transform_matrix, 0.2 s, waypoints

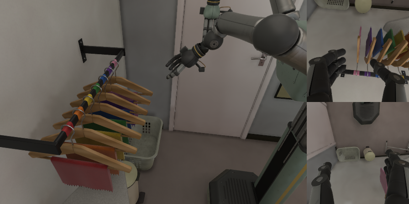R 475 -205 1390, 0 0 -100, 0 100 0, 126, tips 0 -75 145, 23 74 147, 0 74 147, -23 74 147. L 643 43 1287, 71 -5 -71, 3 100 -4, 59, tips 0 39 145, 23 -37 146, 0 -37 147, -23 -37 147. Base. Camera 591 865 1729, 13 -79 -60, -99 -16 0
right matrix: -1.000 0.001 -0.003 0.475 0.001 1.000 -0.001 -0.205 0.003 -0.001 -1.000 1.390; gripper: 0.126; thumb: 0.000 -0.075 0.145; index: 0.023 0.074 0.147; middle: 0.000 0.074 0.147; ring: -0.023 0.074 0.147
left matrix: -0.707 0.028 0.707 0.643 -0.010 0.999 -0.050 0.043 -0.707 -0.042 -0.706 1.287; gripper: 0.059; thumb: 0.000 0.039 0.145; index: 0.023 -0.037 0.146; middle: 0.000 -0.037 0.147; ring: -0.023 -0.037 0.147
base: 0.000 0.000 0.000

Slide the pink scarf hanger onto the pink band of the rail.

right matrix: -1.000 0.000 -0.002 0.475 0.000 1.000 0.000 -0.206 0.002 0.000 -1.000 1.390
left matrix: -0.711 0.027 0.702 0.642 -0.009 0.999 -0.048 0.042 -0.703 -0.041 -0.710 1.286; gripper: 0.060; thumb: 0.000 0.040 0.145; middle: 0.000 -0.038 0.147; ring: -0.023 -0.038 0.147
